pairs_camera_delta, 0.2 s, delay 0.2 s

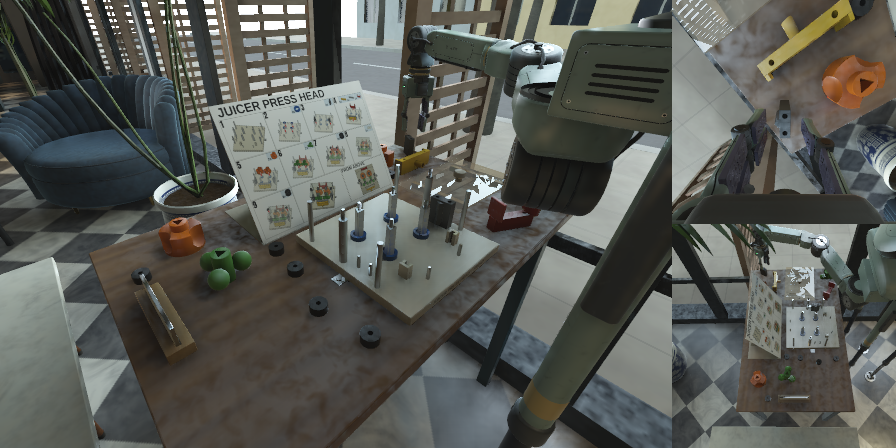R 253 -324 1076, 1 84 54, -99 7 -9, 45. Base. Camera 422, -1 -84 -54

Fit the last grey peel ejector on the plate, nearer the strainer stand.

position x=-3 y=+3 z=+19 rotation rx=+0.4 ry=+0.0 rz=-0.1 | base forward=+0 left=+0 turn_left=+0.0
